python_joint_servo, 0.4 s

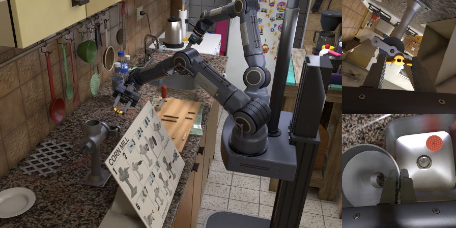R joints 15 17 -33 83 25 53 -59, 477 -525 209, 50 7 -86, 1 -100 -8, 4. L joints -29 74 -19 54 -67 103 -29, 598 193 164, 0 97 -24, -89 -11 -44, 37. Torso joints 551. Base. Camera 68 1459 853, 21 -86 -46, -97 -25 3
right.servo_j([0.262, 0.298, -0.578, 1.441, 0.443, 0.926, -1.037])
right.gripper.move(0.004)
left.servo_j([-0.514, 1.283, -0.329, 0.937, -1.169, 1.789, -0.514])
left.gripper.move(0.037)
torso.move(0.551)
base.move(0.000, 0.000, 0.000)

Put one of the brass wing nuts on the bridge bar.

right.servo_j([0.265, 0.297, -0.578, 1.440, 0.446, 0.930, -1.039])
right.gripper.move(0.000)
left.servo_j([-0.366, 1.375, -0.468, 0.800, -1.333, 1.734, -0.803])
left.gripper.move(0.024)
